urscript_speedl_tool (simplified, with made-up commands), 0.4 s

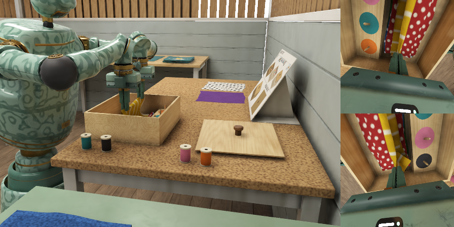R -160 294 1054, 1 100 -1, 97 -1 -22, 2. L -120 293 1228, 1 100 0, -97 1 23, 2. Base. Camera 1202, 0 29 96, 100 0 0

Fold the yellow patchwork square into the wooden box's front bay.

right: speedl(in_tool([0.001, -0.035, 0.042, 0.00, 0.00, -0.03]), a=5)
right: rq_move(254)
left: speedl(in_tool([-0.002, 0.041, 0.042, -0.01, 0.00, -0.03]), a=5)
left: rq_move(252)
set_base([0.000, 0.000, 0.000])
